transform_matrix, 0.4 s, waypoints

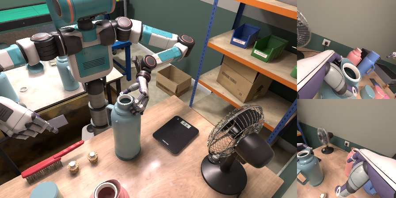R 474 -298 424, -17 48 -86, 94 34 0, 50, tips 14 0 122, 15 95 121, 6 36 87, -9 32 79, -18 32 70. L 438 -7 327, 9 -92 -38, -100 -9 -1, 64, tips 15 -1 123, 21 -78 123, 4 -83 123, -13 -90 119, -28 -102 98. Camera 957 -269 881, -60 43 -67, 55 83 3
right matrix: -0.294 0.940 -0.174 0.474 0.806 0.341 0.484 -0.298 0.514 0.002 -0.858 0.424; gripper: 0.050; thumb: 0.014 0.000 0.122; index: 0.015 0.095 0.121; middle: 0.006 0.036 0.087; ring: -0.009 0.032 0.079; little: -0.018 0.032 0.070
left matrix: 0.027 -0.996 0.089 0.438 -0.377 -0.093 -0.922 -0.007 0.926 -0.009 -0.378 0.327; gripper: 0.064; thumb: 0.015 -0.001 0.123; index: 0.021 -0.078 0.123; middle: 0.004 -0.083 0.123; ring: -0.013 -0.090 0.119; little: -0.028 -0.102 0.098

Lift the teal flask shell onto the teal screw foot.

right matrix: -0.292 0.940 -0.174 0.475 0.806 0.340 0.484 -0.299 0.515 0.001 -0.857 0.423; thumb: 0.015 0.000 0.122; ring: -0.009 0.032 0.078; little: -0.018 0.032 0.071
left matrix: 0.028 -0.996 0.088 0.440 -0.377 -0.092 -0.922 -0.008 0.926 -0.007 -0.378 0.321; gripper: 0.050; thumb: 0.015 -0.010 0.123; index: 0.021 -0.071 0.123; middle: 0.004 -0.082 0.123; ring: -0.013 -0.089 0.120; little: -0.028 -0.102 0.099
